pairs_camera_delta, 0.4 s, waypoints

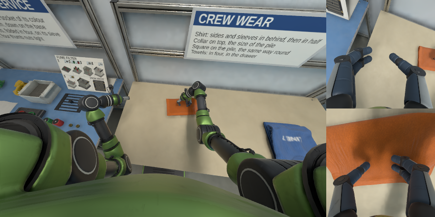R 180 -35 960, 0 49 87, 100 -1 1, 48, tips 0 -33 145, 12 32 146, -12 32 147. L -272 -63 716, -2 -14 99, 99 -13 1, 39, tips 0 29 146, 12 -27 146, -12 -27 147. Base. Head 6 60. Camera 1654, 0 -49 -87

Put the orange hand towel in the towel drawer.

R: position x=+0 y=+6 z=+12 grip=+1 thumb thumb_x=+0 thumb_y=+0 thumb_z=+0 index index_x=+0 index_y=+0 index_z=+0 middle middle_x=+0 middle_y=+0 middle_z=+0 | L: position x=+0 y=+0 z=+0 grip=-1 thumb thumb_x=+0 thumb_y=+0 thumb_z=+0 index index_x=+0 index_y=+0 index_z=+0 middle middle_x=+0 middle_y=+0 middle_z=+0 | base forward=+0 left=+0 turn_left=+0.0 | head pan=-0.2 tilt=+0.0
